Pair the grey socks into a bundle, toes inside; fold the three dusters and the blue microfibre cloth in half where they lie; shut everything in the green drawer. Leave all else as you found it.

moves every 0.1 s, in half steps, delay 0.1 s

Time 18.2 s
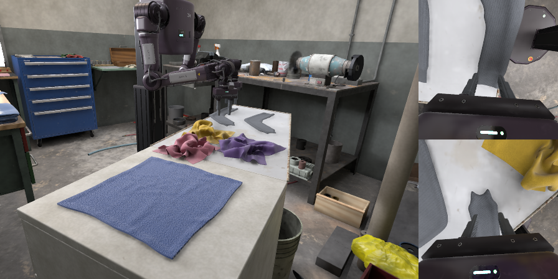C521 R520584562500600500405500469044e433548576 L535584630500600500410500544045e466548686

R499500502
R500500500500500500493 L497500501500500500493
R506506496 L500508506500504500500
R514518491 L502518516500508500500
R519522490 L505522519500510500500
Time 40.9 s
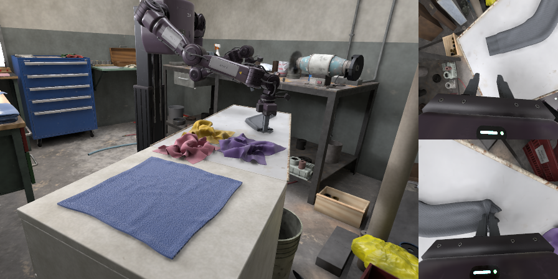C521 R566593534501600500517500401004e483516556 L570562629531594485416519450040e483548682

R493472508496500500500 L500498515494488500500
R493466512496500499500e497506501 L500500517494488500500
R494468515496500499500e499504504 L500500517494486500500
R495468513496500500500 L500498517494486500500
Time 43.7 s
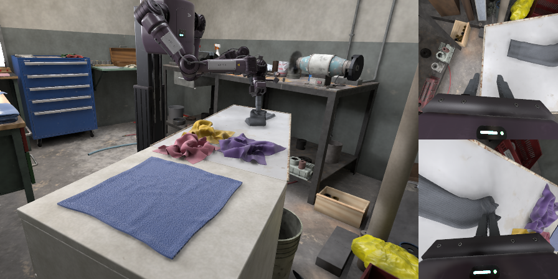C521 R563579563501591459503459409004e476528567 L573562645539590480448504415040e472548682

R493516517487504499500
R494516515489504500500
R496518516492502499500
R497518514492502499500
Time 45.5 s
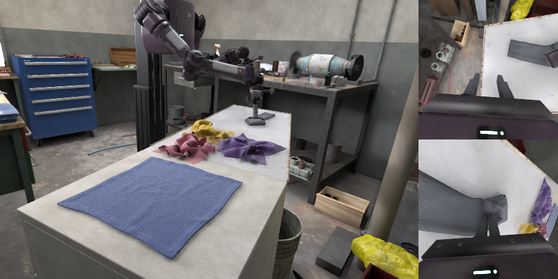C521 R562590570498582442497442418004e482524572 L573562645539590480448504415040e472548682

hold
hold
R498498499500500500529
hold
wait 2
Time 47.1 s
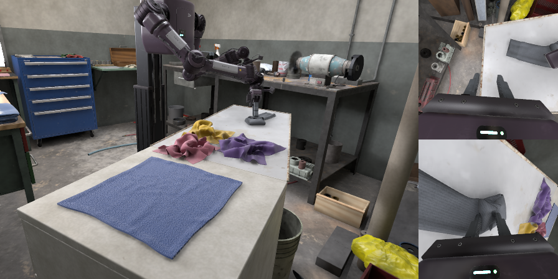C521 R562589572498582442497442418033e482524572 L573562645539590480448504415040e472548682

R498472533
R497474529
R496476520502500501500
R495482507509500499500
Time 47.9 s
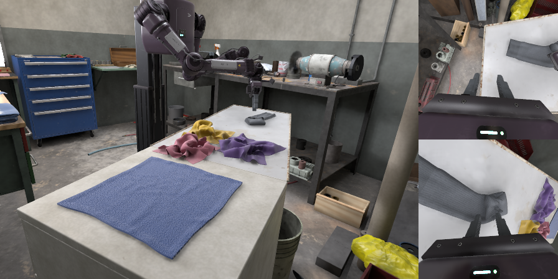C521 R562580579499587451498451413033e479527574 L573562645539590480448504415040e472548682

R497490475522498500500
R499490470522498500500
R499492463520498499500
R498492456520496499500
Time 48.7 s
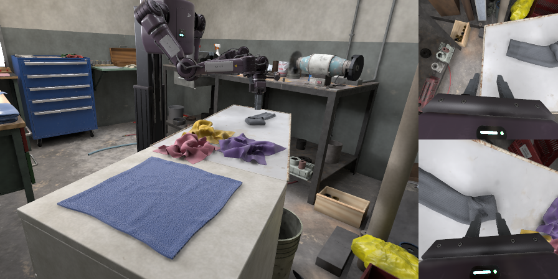C521 R562577563502598481501481402033e474531571 L573562645539590480448504415040e472548682

hold
hold
hold
hold
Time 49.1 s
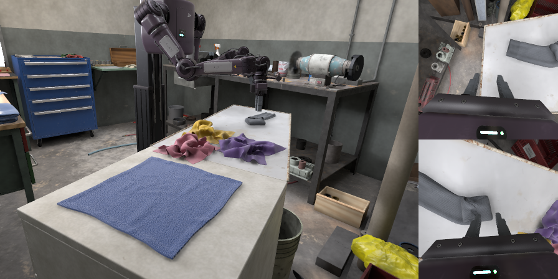C521 R562577559502599485501485401033e474531571 L573562644539590480448504415040e472548682

R488492502497502490500
R478486506497506481500
R470484510495506479500
R470484510494506478500
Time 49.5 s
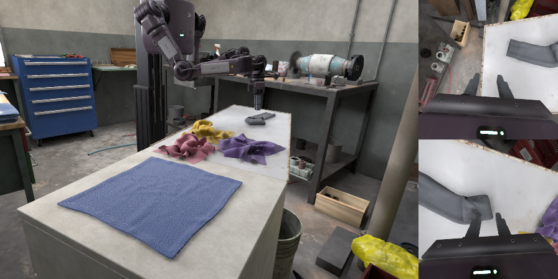C521 R560576560509598483498483401033e469535571 L573563644539590481448504415040e472548682

R472484511494508478500
R471484508495508479500
R471482508495506479500
R468482509495508479500
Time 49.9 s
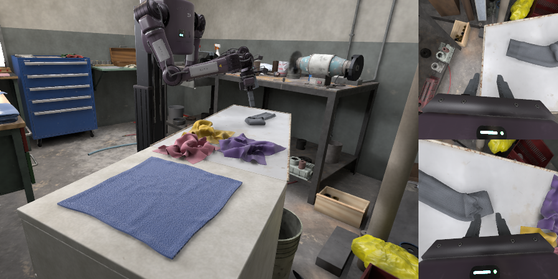C521 R554572562524595478490480403033e456541569 L573562645539590480448504415040e472548681

R468482511503512482500
R466482510510516487500
R465480512511518489500e470512516
R465480512511520489500e469510514
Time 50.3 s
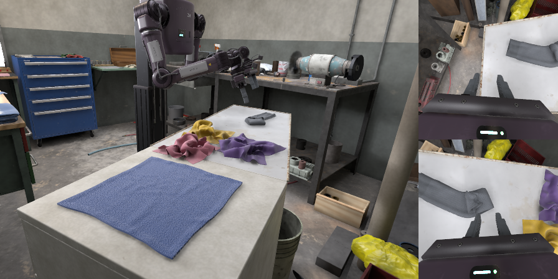C521 R547568564535591476478483404033e445544566 L572562644539590480448504415040e472548681

R463480511511520487500e464510510
R462480509510520487500
R460478510509518488500
R461480511511516489500
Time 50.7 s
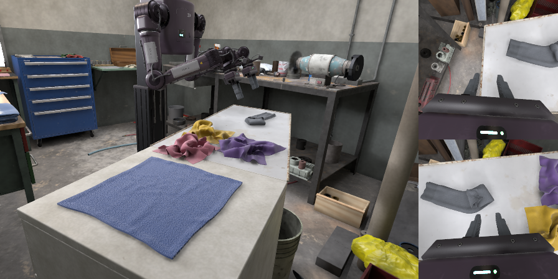C521 R539564567540589478463493407033e437547568 L573562645539590480448504415040e472548681

R476488506507510492500
hold
hold
hold
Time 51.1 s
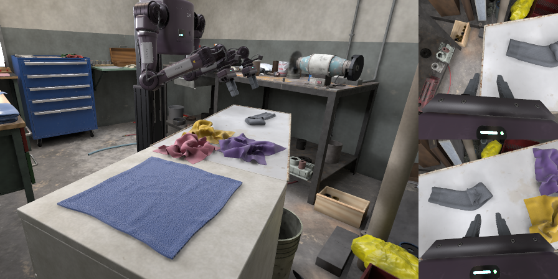C521 R534561568543588479456500410033e431547569 L572562644539590480448504415040e472548681

hold
hold
B500497500
B500489500
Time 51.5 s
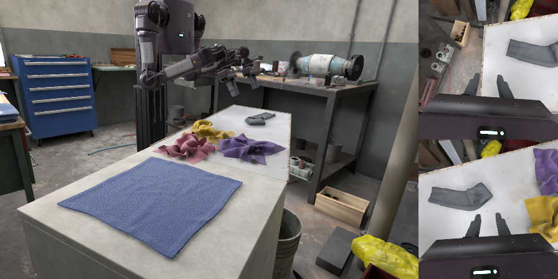C521 R534561568543588479456500410033e431547569 L572562644539590480448504415040e472548681

B500478500
B500466500
B500456500
B500448500
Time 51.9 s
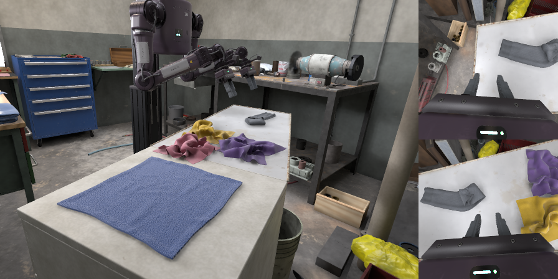C521 R530561559543588479456500410033e427547561 L568563635539590480447504415040e468548674

R496498499500500500500 B500443500
R499498502 B500440500
B500439500
B500440500
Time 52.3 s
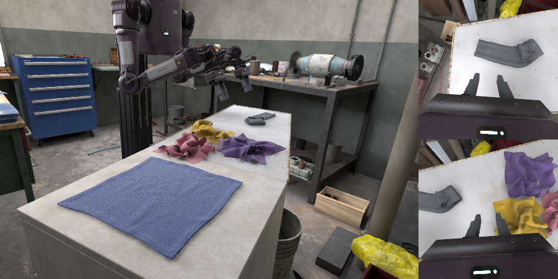C521 R518561535543588479456500410033e416547539 L556562611539590481448504415040e457548652

B500444500
B500451500
B500459500
B500468500
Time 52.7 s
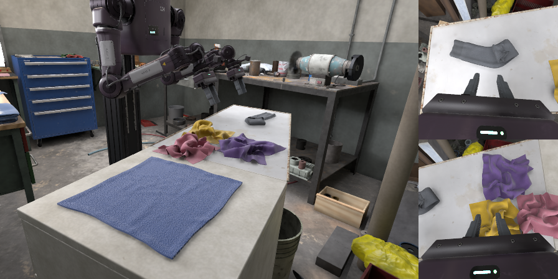C521 R507561513543588479456500410033e405547517 L545562589539590481448505415040e446548629

B500479500
B500490500
hold
hold
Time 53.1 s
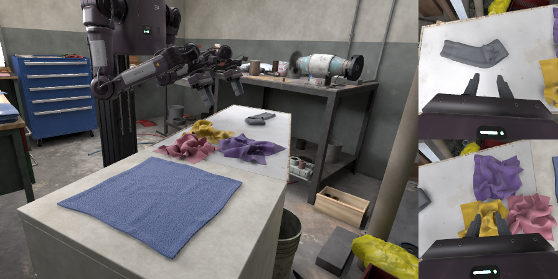C521 R504561507543588479456500410033e401547508 L542562583539590481448505415040e441548620

hold
hold
hold
hold
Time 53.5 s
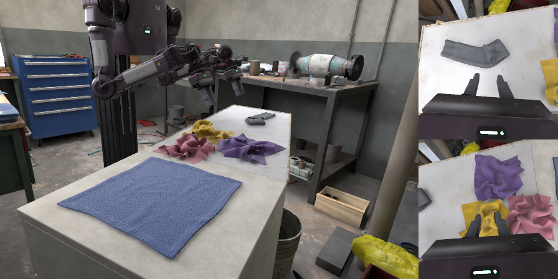C521 R504561507543588479456500410033e401547508 L542562583539590480448504415040e442548620

Le499500491
hold
Le497498481
L498498499500500500494
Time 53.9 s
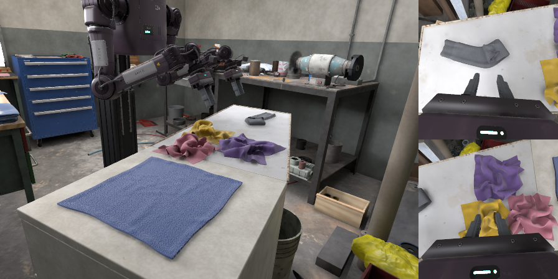C521 R504561507543588479456500410033e401547508 L542562583539590481448504415040e441548618

L511504483500492504500e527502496
L528510462500482511500e564502506
L540514453499476514500e581500506
L539518455499476514494e578494492
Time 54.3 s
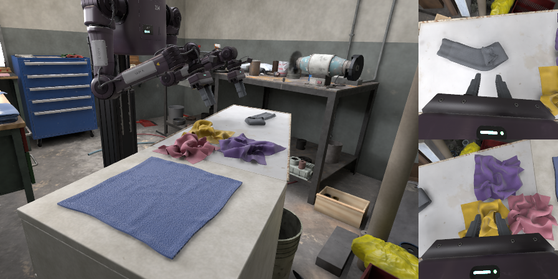C521 R504561507543588479456500410033e401547508 L546564578536592484455502411034e447548618

L534520457499476514500
L529518460499476514497
L525520465499476514500
L523522468499476514500
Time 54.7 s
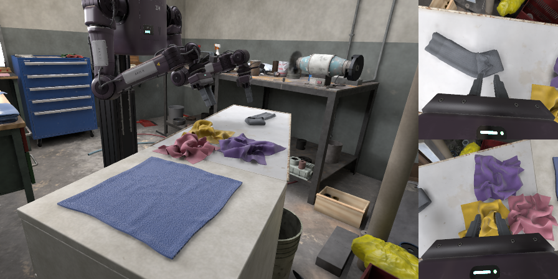C521 R504561507543588479456500410033e401547508 L554569568527596490473497404025e463547616

L522524472499476514500
L520526476499476514500
L515526482500476515500
L511526487500476515500
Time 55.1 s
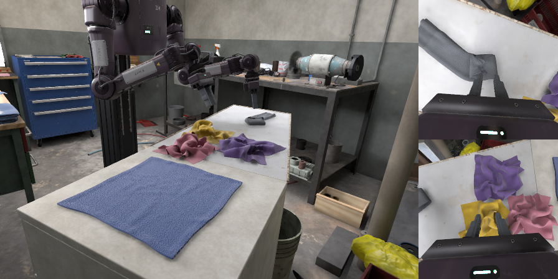C521 R504561507543588479456500410033e400547508 L559575562517598494492495400025e472543610

L508530490500478515500
L505534493503484514500
L504534495506486513500
L503534497506488513500
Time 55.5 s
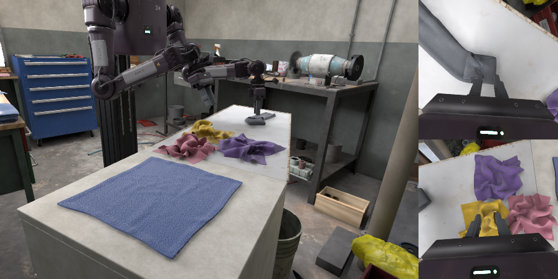C521 R504561507543588479456500410033e400547508 L561583560506600498508497400025e478540605

L501530498503492510500
L500526500
L497522501
L497520501
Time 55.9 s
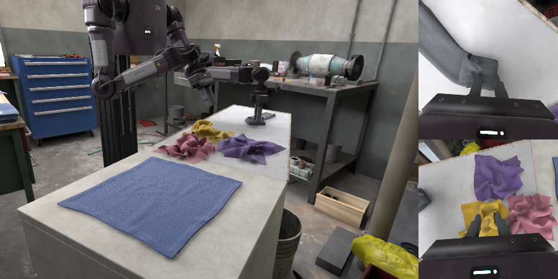C521 R504561507543588479456500410033e400547508 L562589560500600500513500401025e482537603

L497516501
L497510501
L497506501
hold
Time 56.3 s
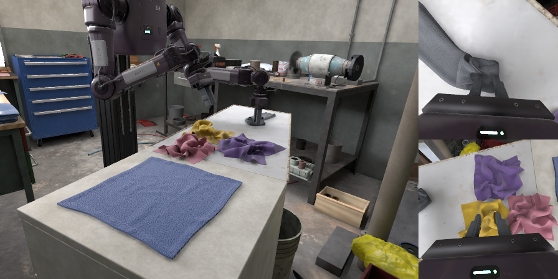C521 R504561507543588479456500410033e400547508 L562592560500600500513500401025e481537602

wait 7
L499502502500500500497
hold
hold
L497502501500500500497
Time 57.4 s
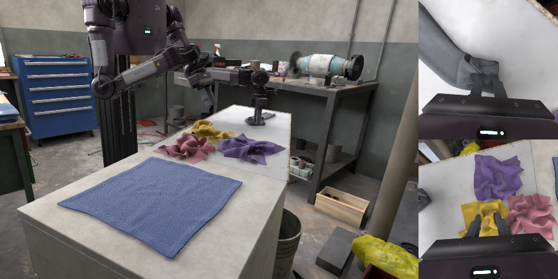C521 R504561507543588479456500410033e400547508 L562592560500600500513500401022e482537602

hold
L497502501500500500497
hold
L497502501500500500497
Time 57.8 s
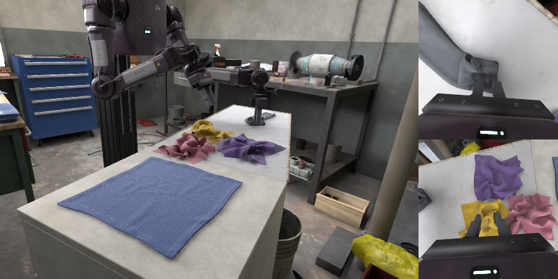C521 R504561507543588479456500410033e400547508 L562592560500600500513500401017e482537602

hold
L497502501498500499497
hold
L497502501500500500497
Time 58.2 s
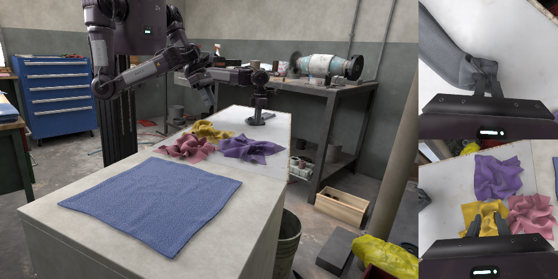C521 R504561507543588479456500410033e400547508 L562592560500600500513500401012e481537602

hold
L497502501500500500497
hold
hold
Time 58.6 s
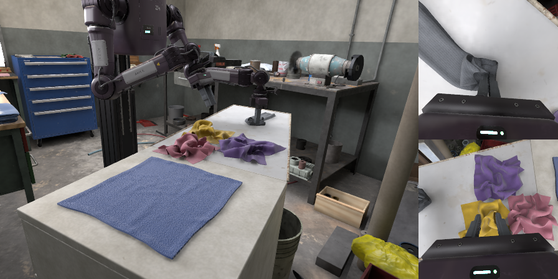C521 R504561507543588479456500410033e400547508 L562592560500600500513500401003e481537602

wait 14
L497502501500500500497
hold
hold
hold
Le509498506
hold
L499494504
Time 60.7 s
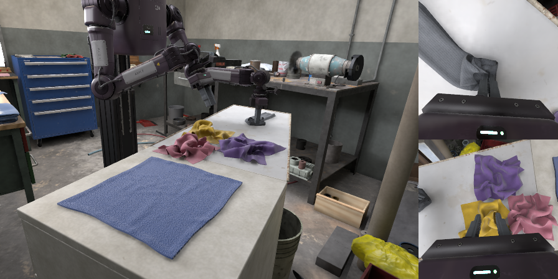C521 R504561507543588479456500410033e400547508 L562592560500600501513501401003e482537603

L499484504498502499500
L498476506500504500500
L497474507500506500500
L498474510
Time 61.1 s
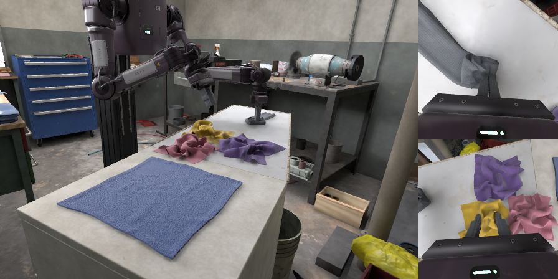C521 R504561507543588479456500410033e400547508 L562589561500600500511500401003e482538603

L497476512500504500500
L499476514497510501500
L498478516494514500500
L498478521491516501500
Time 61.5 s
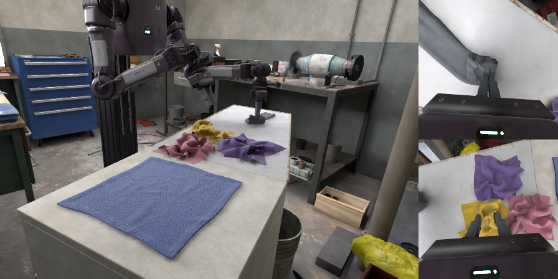C521 R504561507543588479456500410033e400547508 L562583564500600498503498400003e480538603

L499476523491518501500
L500476528493518502500
L500480532493516502500
L500486522496510500500
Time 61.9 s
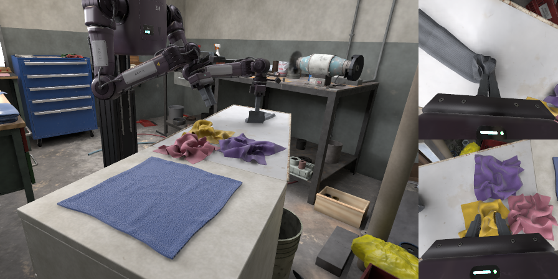C521 R504561507543588479456500410033e400547508 L562579569499600492492492401003e479539602

L499494508498504499500
hold
hold
hold
hold
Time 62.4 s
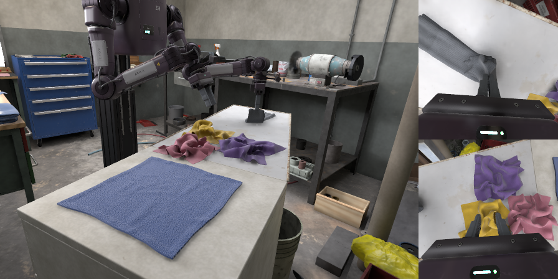C521 R504561507543588479456500410033e400547508 L562578571498600490489490401003e478539602

hold
Le509492493
L498498499
Le513490490
hold
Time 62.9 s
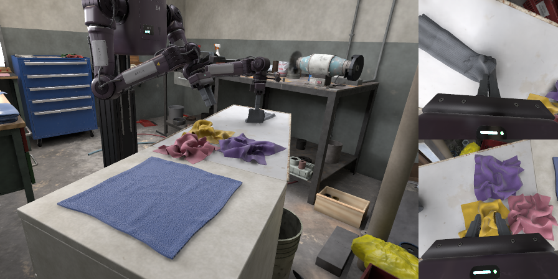C521 R504561507543588479456500410033e400547508 L562578571498600491489490401003e479538601

Le514490491
L497494501499502497500
L499486508497508490500
L498480516496514483500e484508502
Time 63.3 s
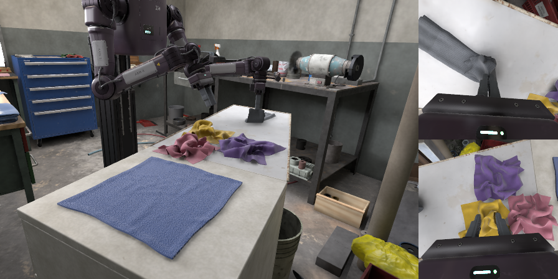C521 R504561507543588479456500410033e400547508 L563578571500599490487490401003e480537598

L499478519494516478500e480510503
L499482519494514478500e480512507
L502484518494514478500
L503488519494516478500
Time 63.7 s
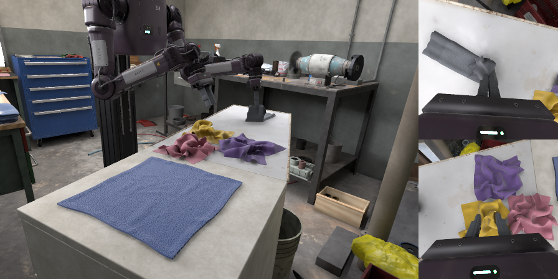C521 R504561507543588479456500410033e400547508 L563574575514598485475489404003e475539599

L503492519495516479500
L505494519495514479500
L505498519498514488500
L506502522503514499500
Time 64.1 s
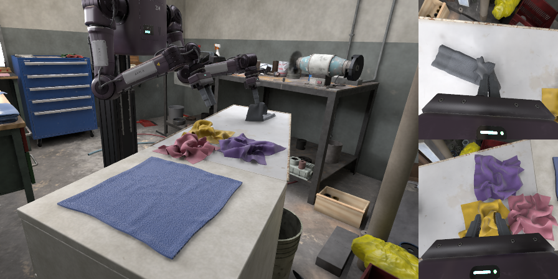C521 R504561507543588479456500410033e400547508 L564572579527594479462490408003e471542603

L510504523506512502500
L510508523506512502500
L508508524506512502500
L508510524506512502500
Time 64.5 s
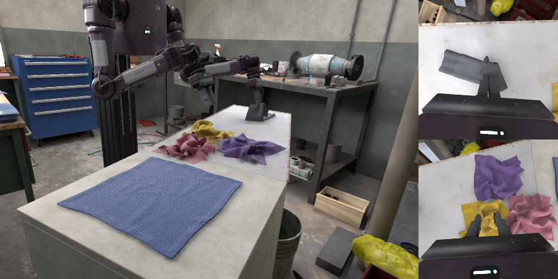C521 R504561507543588479456500410033e400547508 L567574584524595479453492412003e474541603

L506510522506512502500
L507512520505512504500
L506514517504510506500
L506514513503508508500
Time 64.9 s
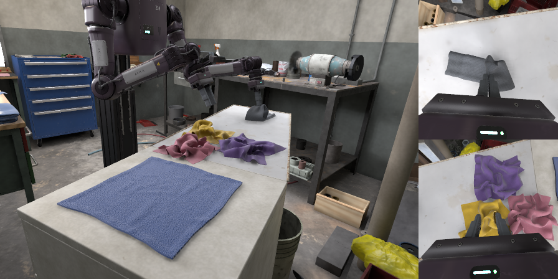C521 R504561507543588479456500410033e400547508 L569577589519596481446494416003e478540605

L506518513505506509500
L506520513505506509500
L506524511503506508500
L505526509503506508500
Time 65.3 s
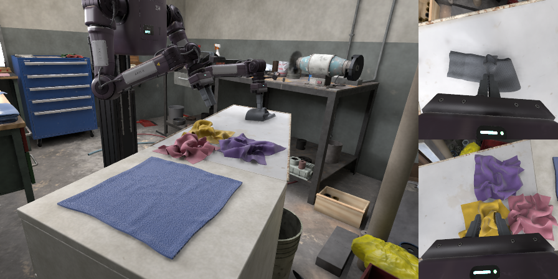C521 R504561507543588479456500410033e400547508 L571582592512598484442493419003e483538608

L505528509503506508500
L504524506503506508500
L501514503502504505500
hold
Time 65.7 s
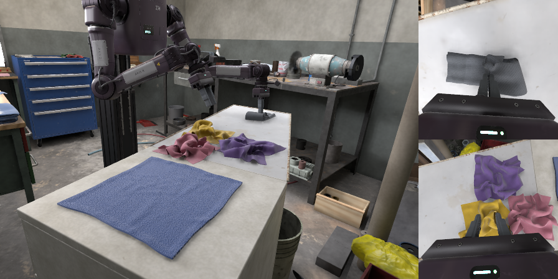C521 R504561507543588479456500410033e400547508 L573588593505599486439492421003e488536613

hold
hold
hold
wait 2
Le512492509
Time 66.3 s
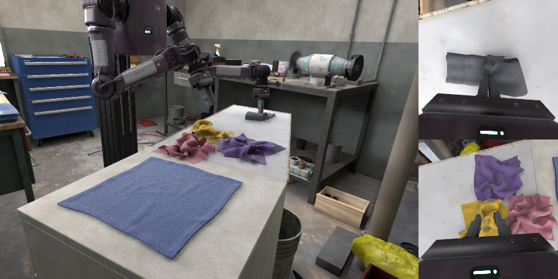C521 R504561507543588479456500410033e400547508 L573588593505599486439492421003e488536613

hold
L497498501500500500526e513492510
Le508496507
L497500501
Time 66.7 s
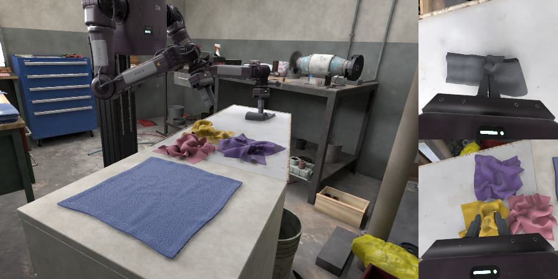C521 R504561507543588479456500410033e400547508 L573588593505599486439492421003e490535614

hold
hold
hold
L498492499501500498500
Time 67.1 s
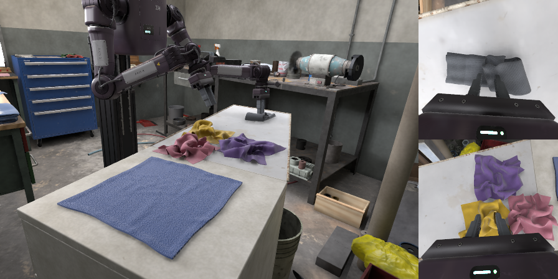C521 R504561507543588479456500410033e400547508 L573589593504599486439492421029e490535615

L497484501502500494500
L499476504502500494500
L500468504502500494500
L502464505501500492500
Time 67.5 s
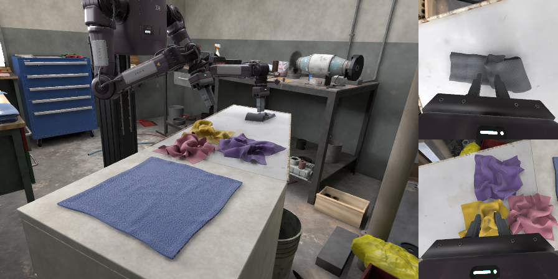C521 R504561507543588479456500410033e400547508 L573585594508599487438495421029e489535614

L501470509503498493500
L503482510504498495500
L506492513505500498500
L512496518504500500500
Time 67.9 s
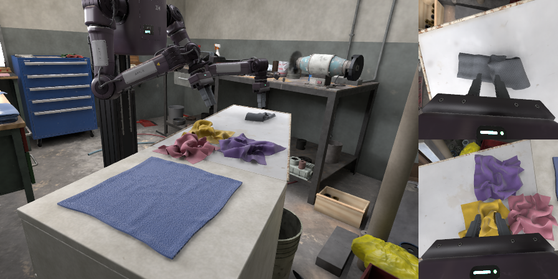C521 R504561507543588479456500410033e400547508 L574580596513599489439499421029e488536612

L517498522504500501500
L522498526506500500500
L525498529506500500500
L528496532504500500500
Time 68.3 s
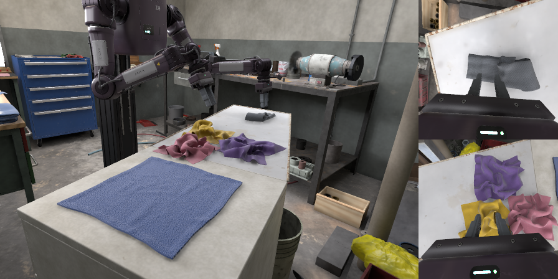C521 R504561507543588479456500410033e400547508 L579581601512599494439502421029e492533616

L532498534504500500500
L526500527504500500500
L509498514
hold
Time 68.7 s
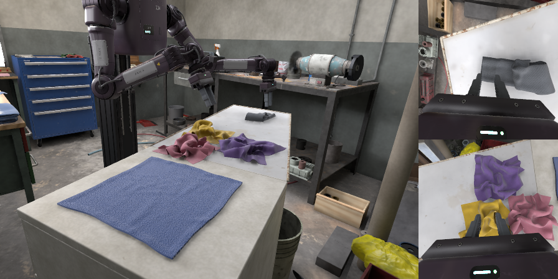C521 R504561507543588479456500410033e400547508 L586581608511599497439504421029e498529623

hold
L496496499
hold
L498500499502500501497
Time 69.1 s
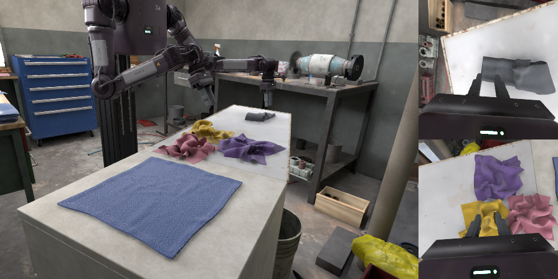C521 R504561507543588479456500410033e400547508 L585581608512599497439505421029e497529623

L500514496502500507497
L502526494504502512500
L501530496505502515500
L499528497504502512500
